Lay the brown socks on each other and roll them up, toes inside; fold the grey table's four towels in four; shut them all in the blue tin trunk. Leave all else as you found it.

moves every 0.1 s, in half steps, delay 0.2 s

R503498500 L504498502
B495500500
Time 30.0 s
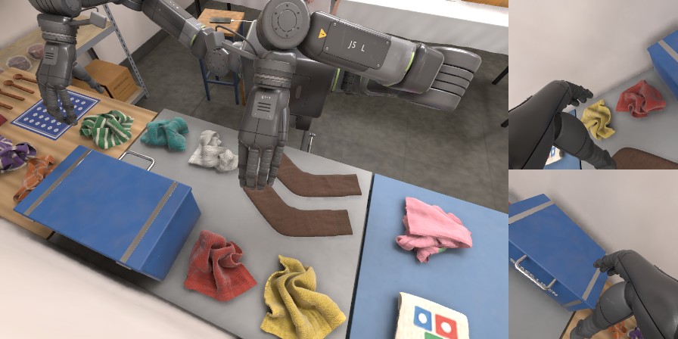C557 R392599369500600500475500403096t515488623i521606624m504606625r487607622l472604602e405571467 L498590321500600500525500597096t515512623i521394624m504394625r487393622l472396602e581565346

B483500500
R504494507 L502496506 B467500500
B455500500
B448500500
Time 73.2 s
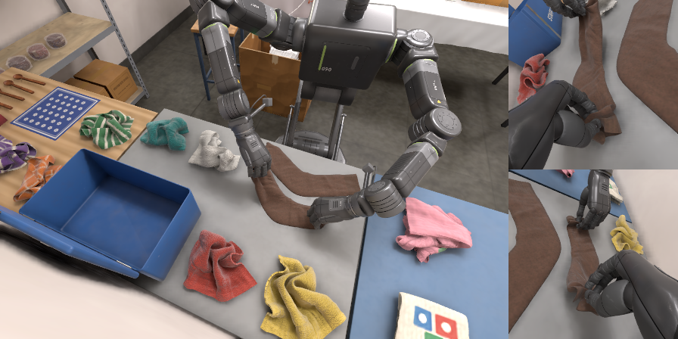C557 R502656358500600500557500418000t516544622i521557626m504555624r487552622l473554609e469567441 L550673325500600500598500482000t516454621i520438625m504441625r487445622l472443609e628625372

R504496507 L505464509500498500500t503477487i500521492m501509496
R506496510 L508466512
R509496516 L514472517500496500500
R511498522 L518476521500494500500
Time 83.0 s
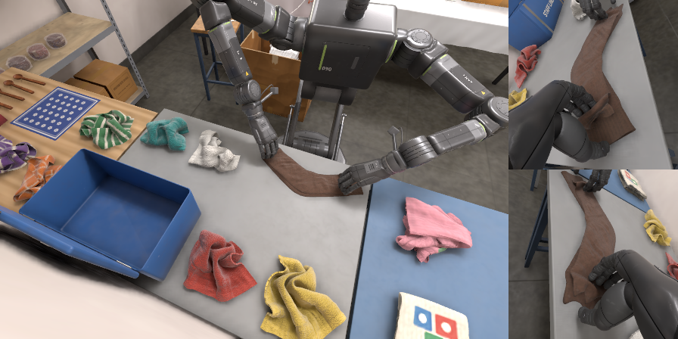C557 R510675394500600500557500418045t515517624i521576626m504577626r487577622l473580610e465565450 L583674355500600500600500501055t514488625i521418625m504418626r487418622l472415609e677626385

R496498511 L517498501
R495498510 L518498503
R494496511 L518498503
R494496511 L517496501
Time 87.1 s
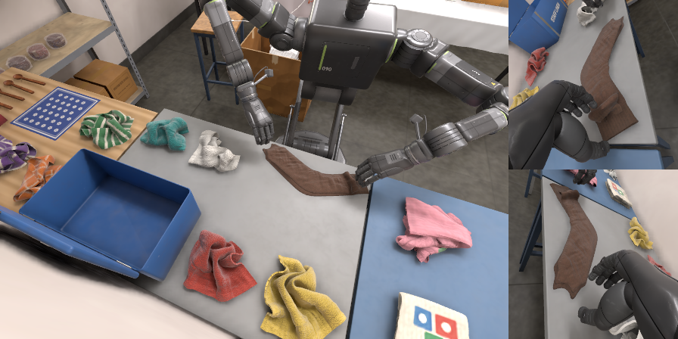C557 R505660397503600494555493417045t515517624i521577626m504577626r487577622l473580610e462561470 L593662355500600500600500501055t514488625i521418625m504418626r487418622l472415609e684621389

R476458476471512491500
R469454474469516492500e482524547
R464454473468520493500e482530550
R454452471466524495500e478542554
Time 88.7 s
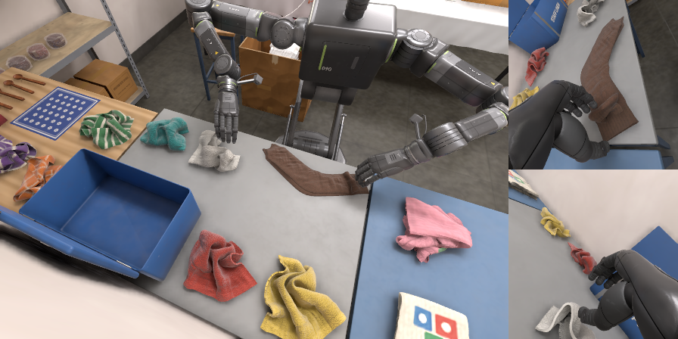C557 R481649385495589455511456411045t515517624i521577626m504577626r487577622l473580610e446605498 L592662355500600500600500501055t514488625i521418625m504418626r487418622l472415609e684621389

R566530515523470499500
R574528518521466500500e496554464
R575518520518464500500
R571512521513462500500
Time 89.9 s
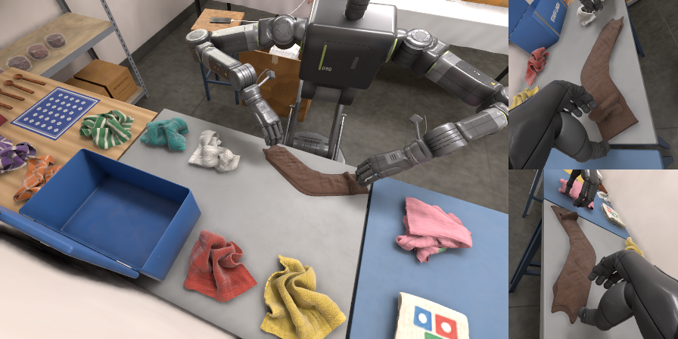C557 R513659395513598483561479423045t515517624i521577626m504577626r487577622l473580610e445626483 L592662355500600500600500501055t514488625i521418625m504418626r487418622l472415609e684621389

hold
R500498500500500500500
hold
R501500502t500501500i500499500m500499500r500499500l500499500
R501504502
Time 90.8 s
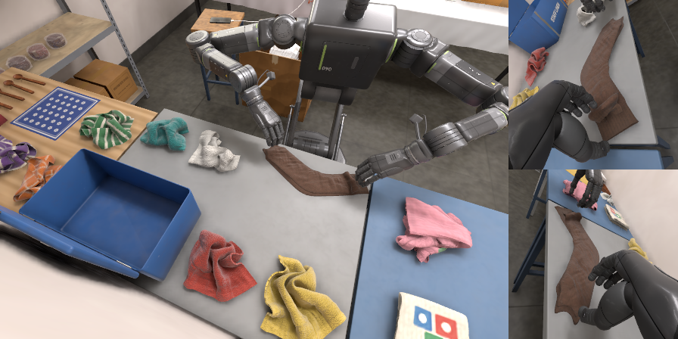C557 R514662395512598485562481424043t515518624i521576626m504576626r487576622l473579610e445628482 L592662355500600500600500501055t514488625i521418625m504418626r487418622l472415609e684621389

R503532497503502503500
R504534499505502503500
R504532499
R504526499503500503500
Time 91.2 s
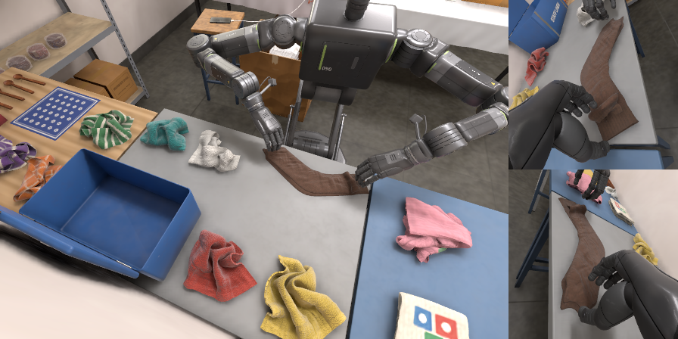C557 R514668395510599487561483423043t515518624i521576626m504576626r487576622l473579610e445630480 L592662355500600500600500501055t514488625i521418625m504418626r487418622l472415609e684621389

R503522500
R503518500501500502500
R501514502
R501510502
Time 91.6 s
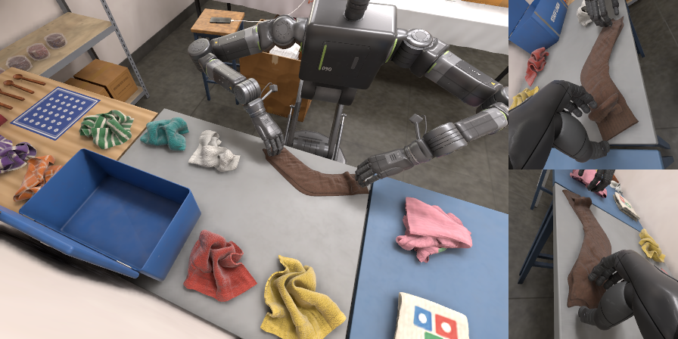C557 R515674395509599489562486422043t515518624i521576626m504576626r487576622l473579610e446634479 L592662355500600500600500501055t514488625i521418625m504418626r487418622l472415609e684621389

R500506503
R498504501
R500506500
hold
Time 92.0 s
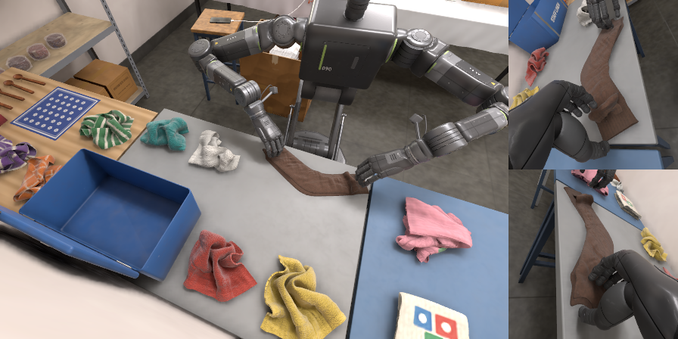C557 R515675395509599489562486422043t515518624i521576626m504576626r487576622l473579610e447634479 L593662355500600500600500501055t514488625i521418625m504418626r487418622l472415609e684621389

hold
R500506500499500498500t500501501i500498500m500498500r500498500l500499500
R502506499497500497500t500504500i500497500r500494500l500494500
R503506497496500498500t501513498i500492499m500496499r500493500l500493500
R503506497495500497500t501519496i500491498m500495498l500494500
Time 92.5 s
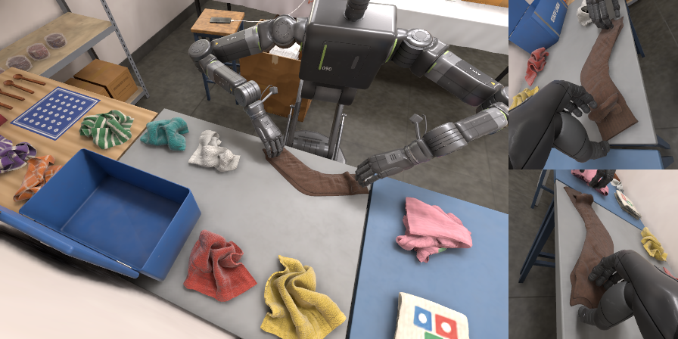C557 R515675395509599489561486422042t515518624i521575626m504575626r487575622l473578610e447635478 L593662355500600500600500501055t514488625i521418625m504418626r487418622l472415609e684621389

R506506498t502524494i500488497m501493498r500496500l500496500
R504500499495500497500t501515496i500491498m500494499r500496500l500496500
R504498499t501513496i500491498m500493499r500496500l500495500
R502498499495500497500t500507499m500494500r500495500l500495500
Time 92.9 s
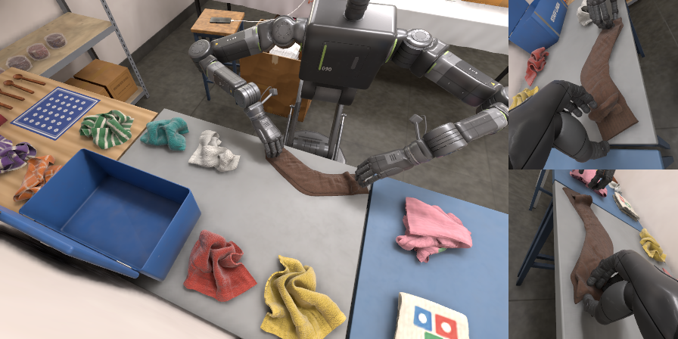C557 R516676393511598487561483423008t517541619i521561623m504567623r487567622l473570610e447635479 L592662355500600500600500501055t514488625i521418625m504418626r487418622l472415609e684621389

R503498497496500495500t500503500r500495500l500495500
R503498497496500495500i499495499m500497500r500495500l500495500
R504498499495500497500t499500501i499496500m500498500r500496500l500496500
R503498500495500497500m500498500l500497500
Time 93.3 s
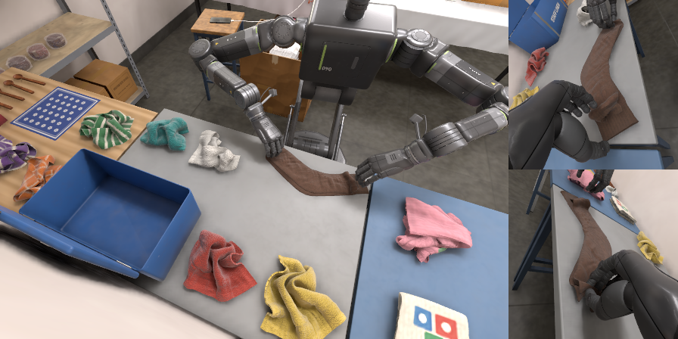C557 R516676393513598484561479423001t517544620i521559623m504561623r487561622l473563610e447635480 L593662355500600500600500502055t514488625i521418625m504418626r487418622l472415609e684621389

R503498500493500495500i500495499m500498500r500497500l500497500
R502498499492500494500t500504499i500494499m500497500
R503500497492500494500r500497500l500498500
R503498497492500494500t501508497i500492498m500497500l500498500
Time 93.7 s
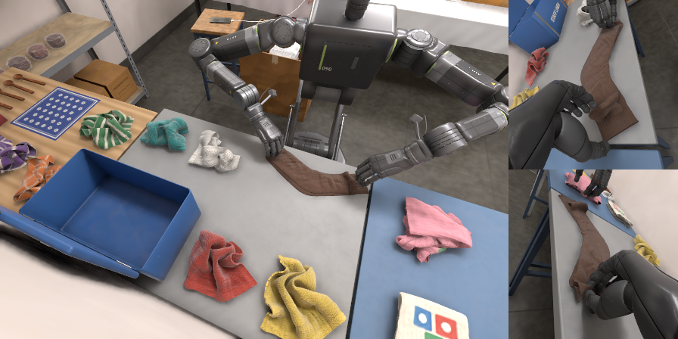C557 R517676392516597480560474424001t516543621i520558624m504559624r487558622l473560610e447635481 L592662355500600500600500501055t514488625i521418625m504418626r487418622l472415609e684621389

R503498497493500495500t502515494i500488496m500495499r500498499l500498500
R503498500495500497500t502517492i500487495m500495498l500498500
R503500500496500498500t502517492m500495498r500498500l500498500
Rt502517492i499486495m501495498r500498500l500498500
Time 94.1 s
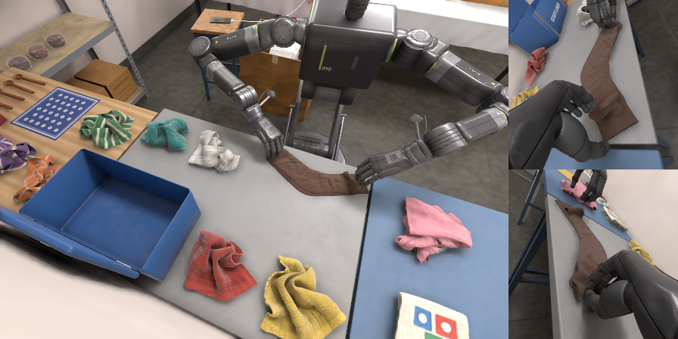C557 R517676391520595475559468426000t516544621i521557625m504556624r487555621l473557610e447634483 L592662355500600500600500501055t514488625i521418625m504418626r487418622l472415609e684621389

hold
R501498502t502517492m500495498
Rt502518492i498485494m500494498r500499500l500499500
hold
Rr500498500l500498500
Rt502519491i498484494m500494498
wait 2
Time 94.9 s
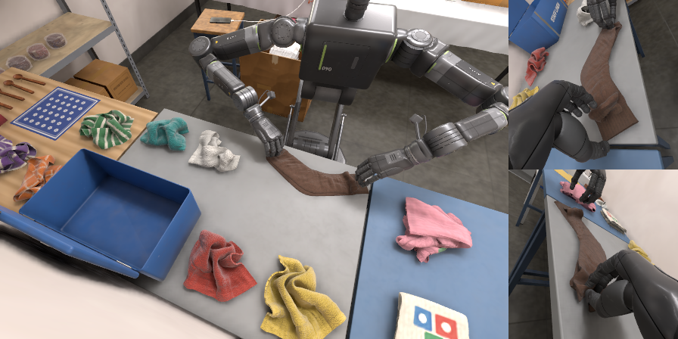C557 R518676391520594474559467426000t516545621i521557626m504555624r487551621l473553610e447634483 L592662355500600500600500501055t514488625i521418625m504418626r487418622l472415609e684621389

Ri499483493m501493497r500499500
Rl499499500
hold
R498500501
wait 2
R501500502
hold
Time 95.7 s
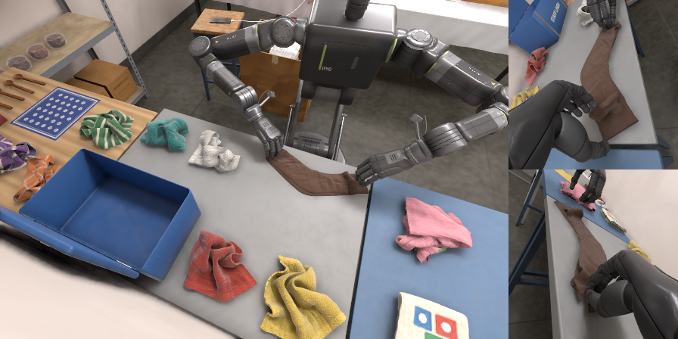C557 R518676391520594474559467426000t515544622i520557626m504555624r487550622l472552610e447634483 L593662355500600500600500501055t514488625i521418625m504418626r487418622l472415609e684621389

hold
R501498502
R501494502504500502500
R500490500505500503500
R502484499507500505500
R504482499509500508500
R506480498512500511500
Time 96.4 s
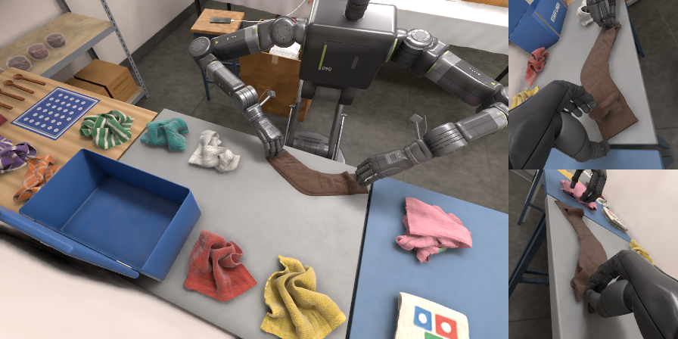C557 R517676391519595476559469425000t515544622i520557626m504555624r487550621l472552610e447634482 L592662355500600500600500501055t514488625i521418625m504418626r487418622l472415609e684621389

R506480495513500512500
R506480495515500511500
R508480493516500513500
R508482493516500513500e508506445
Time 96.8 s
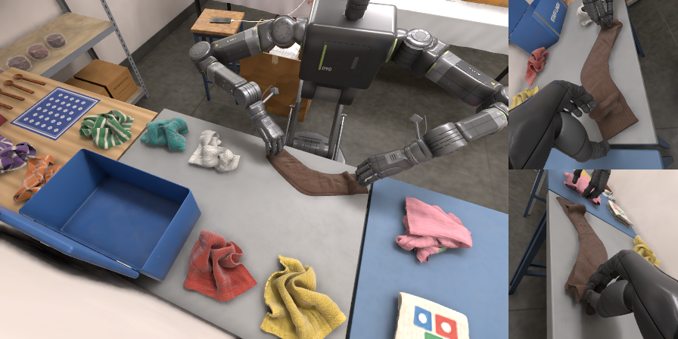C557 R518672390512598485561481423000t515544622i520557626m504555624r487550621l472552610e448637474 L592662355500600500600500501055t514488625i521418625m504418626r487418622l472415609e684621389

R508482493516500513500
R506484495515500511500
R506488495509500508500
R504492499505500506500
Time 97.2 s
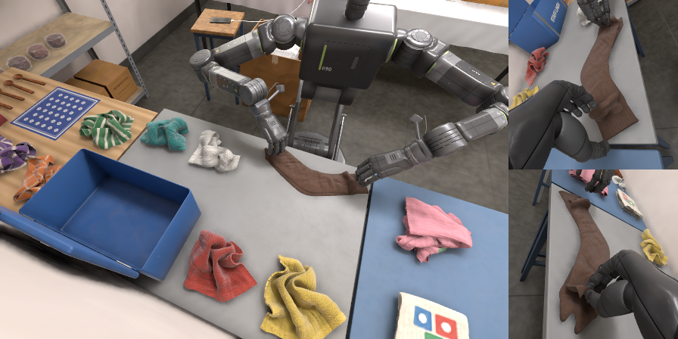C557 R519669389503600496562495422000t515544622i520557626m504554624r487550621l472552610e449638464 L593662355500600500600500501055t514488625i521418625m504418626r487418622l472415609e684621389

R501494502503500503500
R501496502
hold
hold
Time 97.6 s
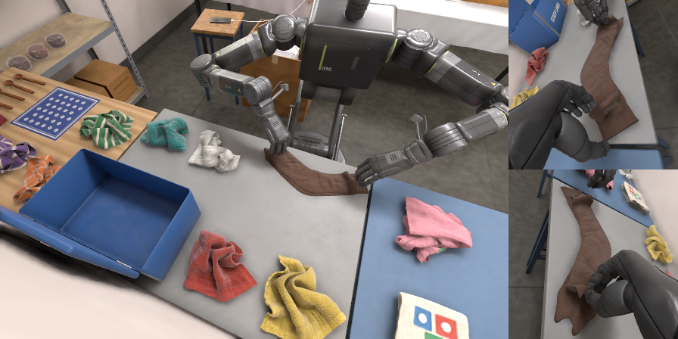C557 R519668389500600500562500422000t515544622i520557626m504554624r487550621l472552610e450638461 L593662355500600500600500501055t514488625i521418625m504418626r487418622l472415609e685621389

hold
R500500503
R497502505497500497500
R495504510495500497500
R494504511493500495500
R492506512492500494500
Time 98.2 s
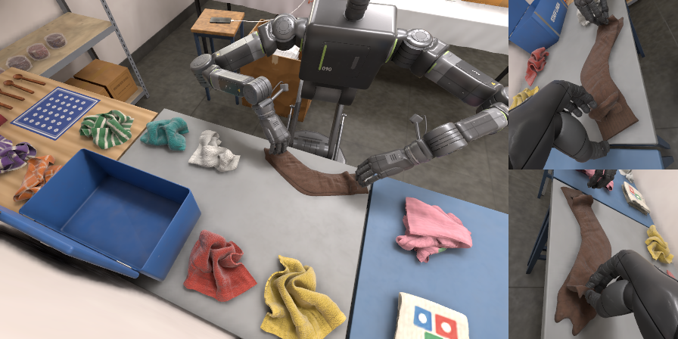C557 R519668389501600499562499422000t515544622i520557626m504554624r487550621l472552610e450638462 L593662355500600500600500501055t514488625i521418625m504418626r487418622l472415609e685621389

R490508513491500492500
R490508513491500492500
R490508513492500494500
R493510514493500495500
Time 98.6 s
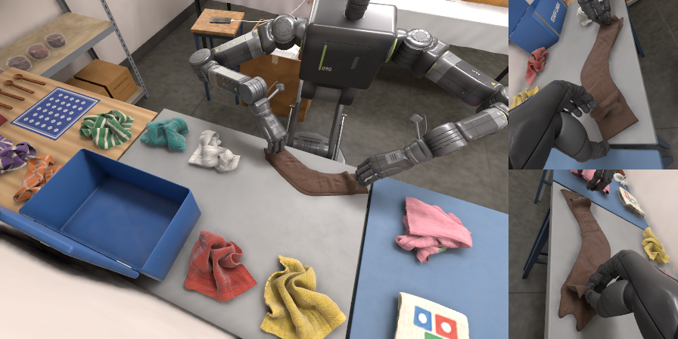C557 R517670391506600493562491422000t515544622i520557626m504554624r487550621l472552610e448636471 L593662355500600500600500501055t514488625i521418625m504418626r487418622l472415609e685621389

R492512512
R494512511
R494512511
R495510510
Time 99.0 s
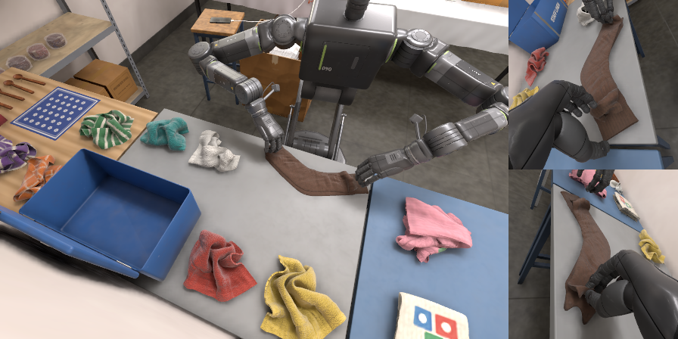C557 R516672393508599489562487422000t515544622i520557626m504554624r487550621l472552610e447635476 L592662355500600500600500501055t514488625i521418625m504418626r487418622l472415609e684621389

R495508510
R495506507
R498504504
R500502503
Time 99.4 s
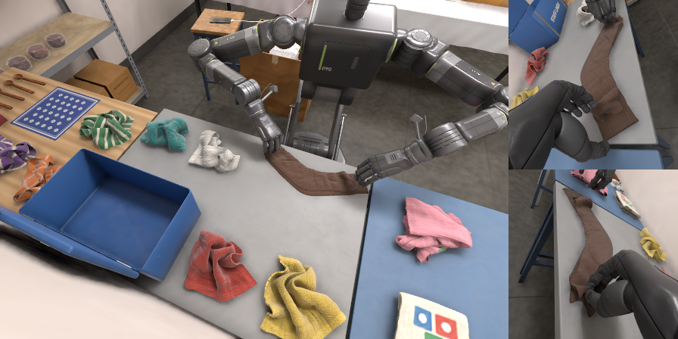C557 R515675395508599490562487422000t515544622i520557626m504555624r487550621l472552610e446633479 L592662355500600500600500501055t514488625i521418625m504418626r487418622l472415609e684621389

hold
hold
hold
Rt503519491m500494497
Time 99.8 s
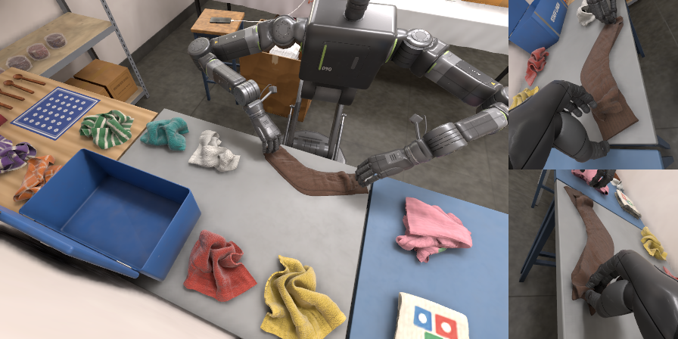C557 R514675395508599490562487422000t515544622i520557626m504555624r487550621l472552610e446633479 L592662355500600500600500501055t514488625i521418625m504418626r487418622l472415609e684621389

Rt502510496i500490496m500499499r500504501l500504500
Rt500495501i501501499m500506500r500511501l499511500
Rt500485503i501508500m500510501r501510500l500513500
Rt500483503i501508500m500510501r500511499l500508500
Rm500506501l501506500
Rt500496500m500502500
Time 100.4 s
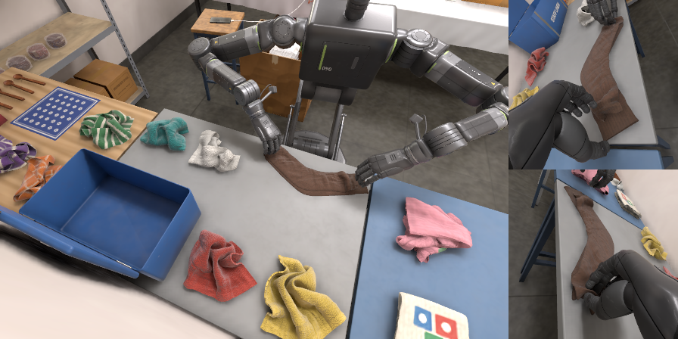C557 R514675395508599490562487422012t515535624i521562625m504562625r488560622l472564610e446633479 L592662355500600500600500501055t514488625i521418625m504418626r487418622l472415609e684621389

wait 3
Rt500499500r500501500l500501500
R501496502t500493500i500506500m500506500r500506500l500507500
R503494500t500488500i500512500m500512500r500512500l500512500
R502490499501500502500t500484500i500516500m500516500r500516500l500514500
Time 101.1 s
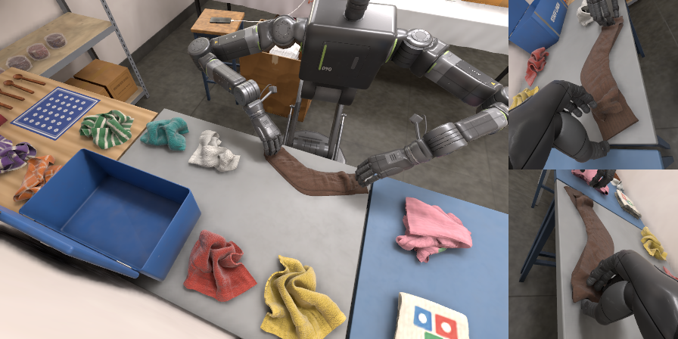C557 R514675395508599490562487422023t515528624i521566625m504566625r487567621l473568610e446633479 L592662355500600500600500501055t514488625i521418625m504418626r487418622l472415609e684621389

R503486497504500505500t500487500i500513500m500513500r500513500l500512499
R503484497507500505500r500507500
R506482498505500503500
R505486496505500503500
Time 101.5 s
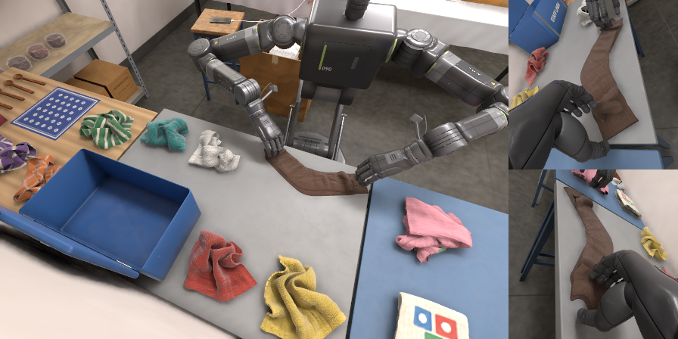C557 R515673395507599491562489422057t515511624i521583626m504583625r487584621l473585609e447634477 L592662355500600500600500501055t514488625i521418625m504418626r487418622l472415609e684621389

R506488495504500505500
R508492491504500505500
R512494490503500503500
R511498488503500503500
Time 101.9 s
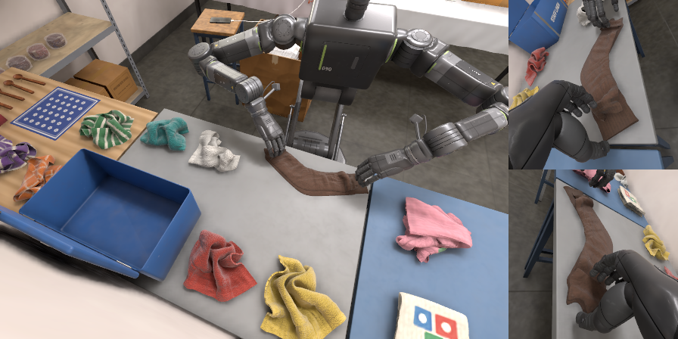C557 R515671394504600495562493422060t515509624i521584625m504584625r487585621l473586609e447636472 L592662355500600500600500501055t514488625i521418625m504418626r487418622l472415609e684621389

R511498488503500503500
R511498488504500502500
R511498488504500502500
R511498491503500503500
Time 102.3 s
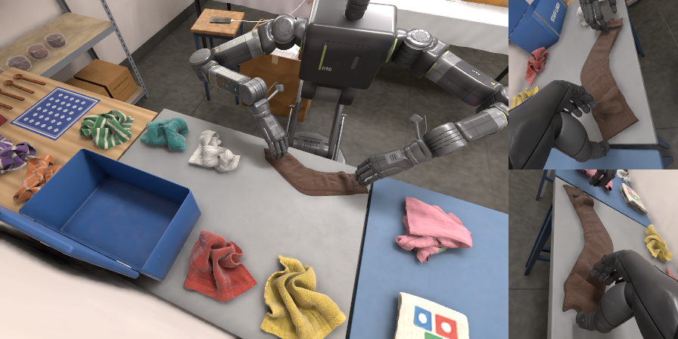C557 R517671391502600497562496422060t515509624i521584625m504584625r487585621l473586609e449638468 L592662355500600500600500501055t514488625i521418625m504418626r487418622l472415609e684621389

R509498492503500503500
R506498495
R505498496
hold
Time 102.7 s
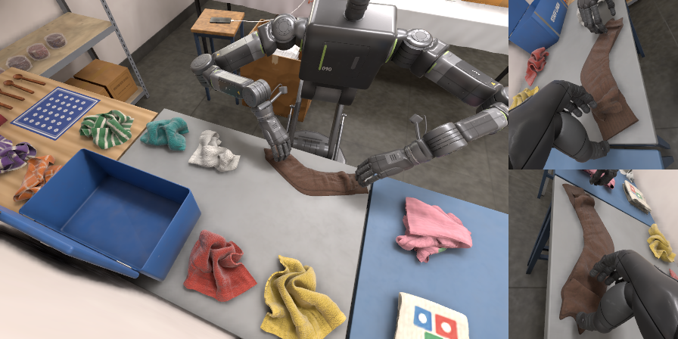C557 R519671389501600500562499422060t515509624i521584625m504584625r487585621l473586609e450640463 L593662355500600500600500501055t514488625i521418625m504418626r487418622l472415609e684621389

hold
R501498502
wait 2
R500500500t500504500i500499500m500499500r500498500l500498500
R500502500t500508500i500497500m500498500
R503506500501498502500t500503500i500499500m500499500
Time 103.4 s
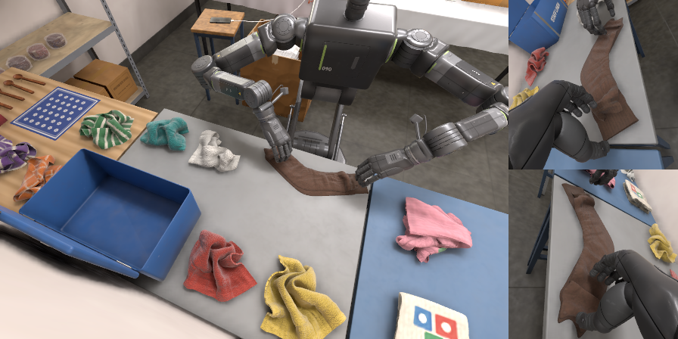C557 R520671389500600500562500422060t515509624i521584625m504584625r487585621l473586609e451640461 L593662355500600500600500501055t514488625i521418625m504418626r487418622l472415609e685621389

R503510500t500499500i500499500m500499500
R502512499t500497500
R502512499
R502510499
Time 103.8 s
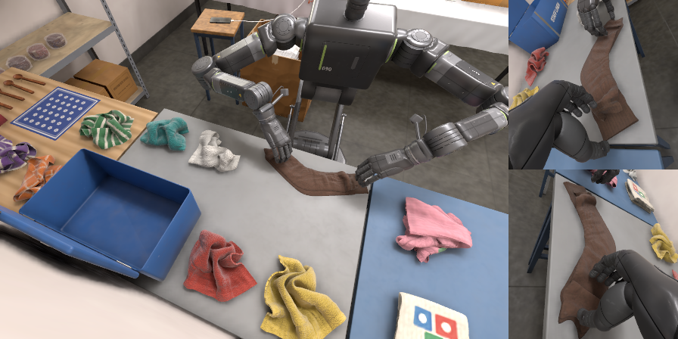C557 R520672388500600501563501422054t515513624i521583625m504583625r487583621l473584609e451641461 L593662355500600500600500501055t514488625i521418625m504418626r487418622l472415609e685621389

R503510500
R501508502
R501506502
R500504503
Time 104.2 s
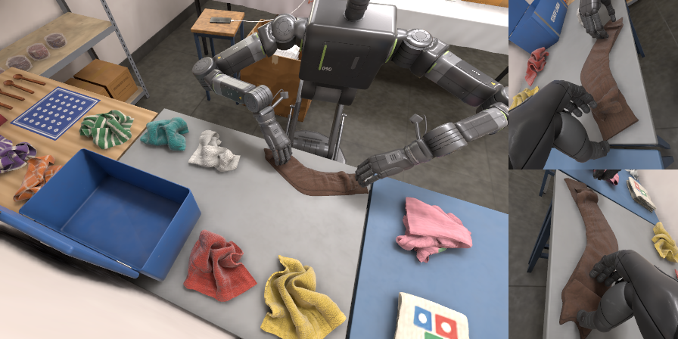C557 R520675388500600500563501422056t515512624i521582625m504583625r487583621l473584609e452642461 L593662355500600500600500501055t514488625i521418625m504418626r487418622l472415609e685621389

R500504503
hold
Rm501500500
Ri499500500m501500501
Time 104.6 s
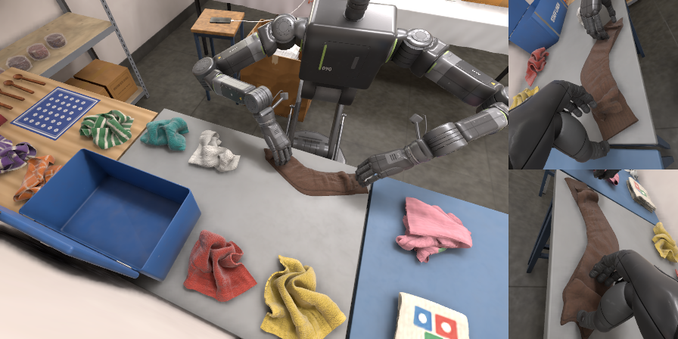C557 R520676388500600500563500422055t515512624i521582625m504582625r487583621l473584609e452642461 L593662355500600500600500501055t514488625i521418625m504418626r487418622l472415609e684621389

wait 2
R501504502r500497500l500498500
R503504500501500502500t500507500i500497500m500498500r500494500l500494500
R503504500t501517498i500492499m500496499
R502504499t502527495i500486498m500493499r500496500l499496500
R502504499t502526494i500484498m500491499r500495500l499496500
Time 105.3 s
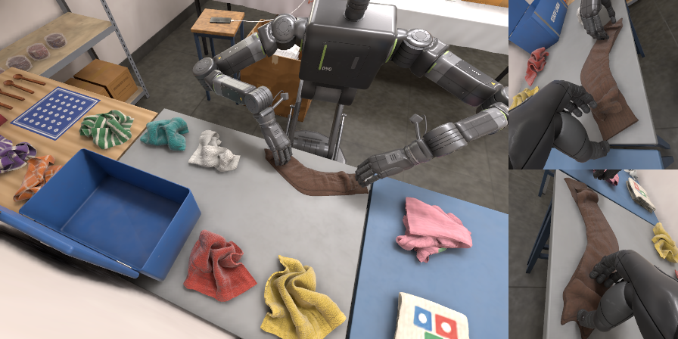C557 R521676387500600499563500422046t515519624i520579625m504580625r487578621l473579609e452643461 L593662355500600500600500501055t514488625i521418625m504418626r487418622l472415609e684621389

R503502500t501516496i500488498m500491499r500493500l500494500
R503502500t500503500i500494500m500493500r500492500l500492500
Rt499496502r500493500l500493500
R502500499t499492503i500501501m500499501r500497500l500497500
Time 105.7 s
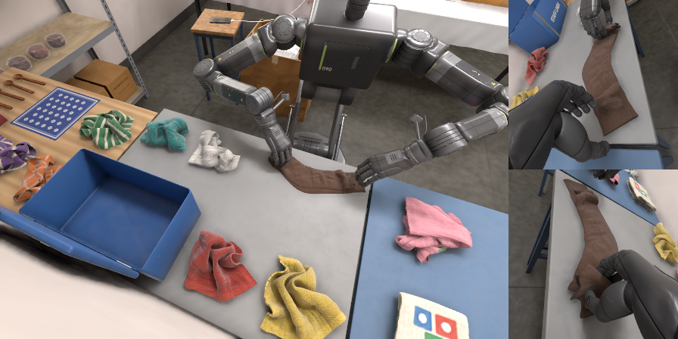C557 R521676387500600500563500422010t517542619i520564623m504570623r487571621l473574609e452643460 L593662355500600500600500501055t514488625i521418625m504418626r487418622l472415609e684621389

Rt499488503i500504501m500501501r500501500l500501500
R502502499t499486504i500506502m500502502r500503500l500503500
R503502497t499491503i501504502m500501502r500501500l500501500
R503502497t499494502i501504502
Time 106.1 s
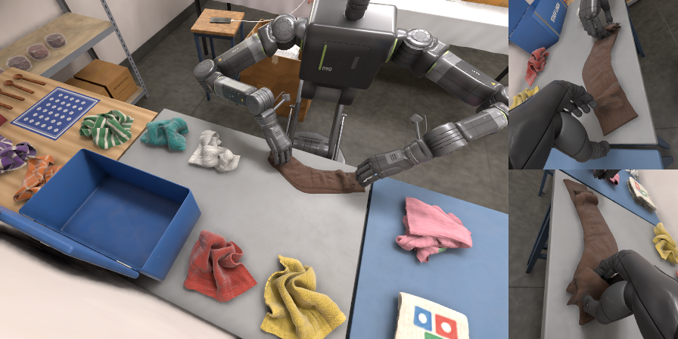C557 R522676386500600500563500422021t516530623i520565624m504567624r487569621l473571609e453643459 L593662355500600500600500501055t514488625i521418625m504418626r487418622l472415609e684621389

Rt500500501i500500501m500499501r500497500l500497500
R503504500t500506499i500499500r500493500l500493500
R503504497t501513497i500496499m500498499l500493500
Rt501519495i500493498m500496499r500495500l500495500
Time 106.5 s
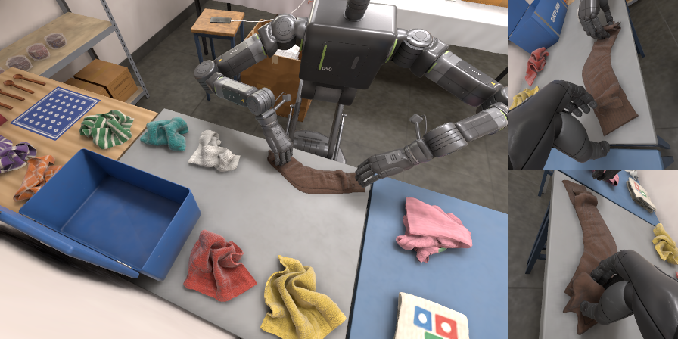C557 R522676385500600500563500422024t515526625i521565625m504566625r487567621l473569609e453644458 L593662355500600500600500501055t514488625i521418625m504418626r487418622l472415609e684621389

R502504499t502518494i500492498m500496499
R503502500t502519492i499490497m500495499r500498500l500498500
R503502500i499490497m500495499r500498500l500498500
R503502500t502515494r500498500l500498500
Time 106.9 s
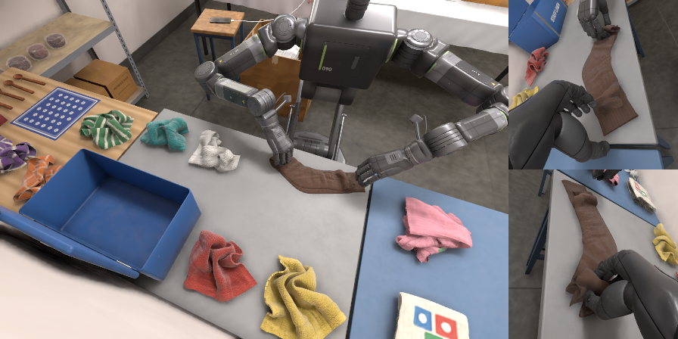C557 R523676385500600500563500422002t516543621i521559624m504561624r487561622l473563609e454644457 L593662355500600500600500501055t514488625i521418625m504418626r487418622l472415609e684621389

R502502499t502516493i500489496m500495498r500498500l500498500
R502502499r500498500l500498500
R503502497t502517492i500488496m500495498r500498500l500498500
hold
